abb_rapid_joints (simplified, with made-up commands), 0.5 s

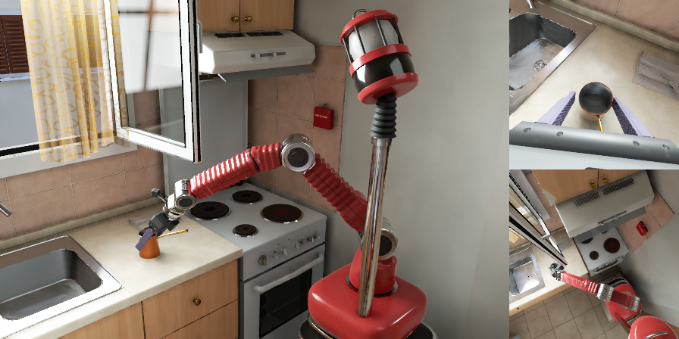R joints -44 38 81 152 -27 43, 641 520 55, 57 25 -78, 38 -92 -2, 90. Camera -719 1226 860, 70 -63 -33, -67 -74 1
MoveAbsJ [-44.1,38.1,80.7,152.1,-27.4,42.9], v10, fine, tool0;
g_MoveTo 89.7;

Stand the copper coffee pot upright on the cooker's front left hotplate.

MoveAbsJ [-43.9,39.7,78.8,152.7,-27.7,42.0], v30, fine, tool0;
g_MoveTo 51.6;
